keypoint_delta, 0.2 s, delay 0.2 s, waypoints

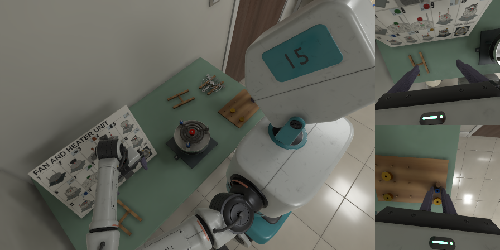R 382 966 763, 0 100 0, 77 0 64, 25. L -217 810 253, 0 100 0, 70 0 71, 124. Camera 1809, 0 85 52, 100 0 0

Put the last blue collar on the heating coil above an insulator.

R500500500519499516481499484 L500500500500500500500500500
